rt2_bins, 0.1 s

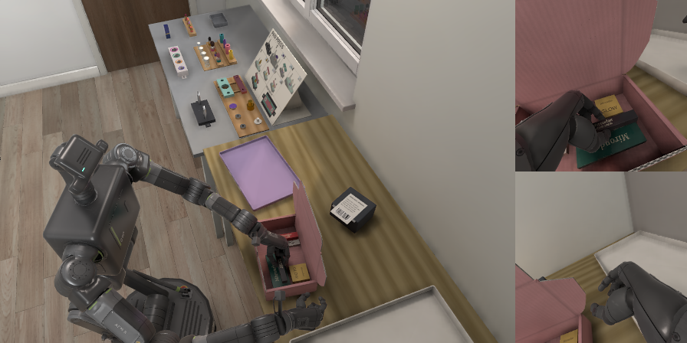R 703 -175 1084, 22 81 -55, 97 -26 0, 14, tips 15 26 124, 15 67 125, 7 43 74, -10 40 66, -22 39 59. L 595 9 949, 14 -44 -89, -96 -28 -1, 6, tips 15 -31 123, 16 -60 125, 7 -45 63, -10 -42 56, -22 -42 51. Base. Camera 590 -699 2304, -6 65 -76, 100 7 -2

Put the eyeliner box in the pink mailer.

0 128 128 128 128 128 128 218 128 128 128 128 128 128 128 128 128 128 128 128 128 128 128 128 128 123 128 128 128 255 128 128 128 128 128 128 128 128 128 128 128 128 128 128 128 128 128 128
